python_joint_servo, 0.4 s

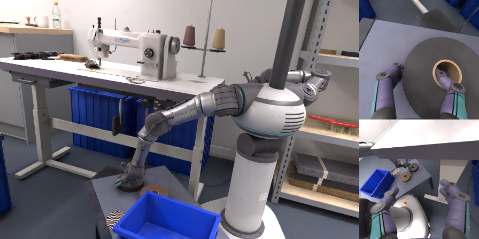R joints 127 71 61 137 -58 -31 81, 274 -81 417, 24 81 -54, 90 -39 -20, 64, tips 0 -38 97, 8 37 97, -8 37 97. L joints 58 43 15 54 127 -38 -68, 307 433 16, 66 10 -74, 15 -99 0, 34, tips 0 25 96, 8 -21 97, -8 -21 97. Torso joints 16. Camera -613 676 673, 83 -45 -34, -44 -89 9
right.servo_j([2.222, 1.237, 1.065, 2.383, -1.017, -0.537, 1.410])
right.gripper.move(0.064)
right.move_thumb(0.000, -0.038, 0.097)
right.move_index(0.008, 0.037, 0.097)
right.move_middle(-0.008, 0.037, 0.097)
left.servo_j([1.008, 0.753, 0.268, 0.935, 2.219, -0.659, -1.180])
left.gripper.move(0.034)
left.move_thumb(0.000, 0.025, 0.096)
left.move_index(0.008, -0.021, 0.097)
left.move_middle(-0.008, -0.021, 0.097)
torso.move(0.016)

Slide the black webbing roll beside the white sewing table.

right.servo_j([1.935, 1.057, 0.914, 2.351, -1.325, -0.295, 1.319])
right.gripper.move(0.067)
right.move_thumb(0.000, -0.040, 0.096)
right.move_index(0.008, 0.038, 0.096)
right.move_middle(-0.008, 0.038, 0.096)
left.servo_j([1.094, 0.677, 0.247, 1.085, 2.236, -0.706, -1.378])
left.gripper.move(0.019)
left.move_thumb(0.000, 0.016, 0.095)
left.move_index(0.008, -0.010, 0.095)
left.move_middle(-0.008, -0.010, 0.095)
